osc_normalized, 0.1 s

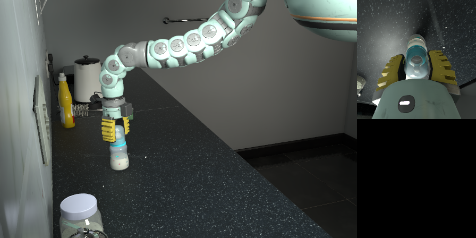R 633 135 113, 0 -1 -100, 0 -100 1, 43. Camera -65 1035 552, 44 -83 -33, -89 -46 -3

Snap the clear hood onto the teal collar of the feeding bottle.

[0.000, 0.000, 0.000, 0.000, 0.000, 0.000, -0.66]
